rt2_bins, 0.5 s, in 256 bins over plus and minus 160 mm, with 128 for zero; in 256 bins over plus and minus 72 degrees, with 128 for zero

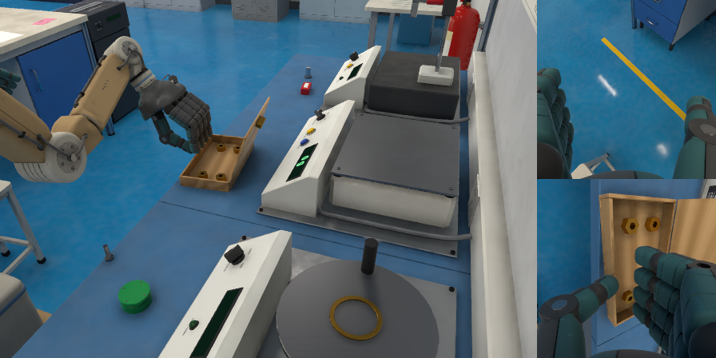R 530 -398 870, 6 -57 -82, 9 -81 58, 19, tips 0 -24 180, 43 21 183, 14 21 183, -14 21 183, -43 21 183. L 576 297 871, 60 -42 -68, -63 -77 -8, 156, tips 0 97 180, 43 -93 183, 14 -93 183, -14 -93 183, -43 -93 183. Camera -297 -936 1426, 76 30 -58, 35 -94 -2

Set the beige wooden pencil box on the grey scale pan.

0 128 129 98 128 128 128 237 128 131 128 128 125 128 128 125 128 128 125 128 128 125 128 128 128 128 128 128 128 0 128 128 128 128 128 128 128 128 128 128 128 128 128 128 128
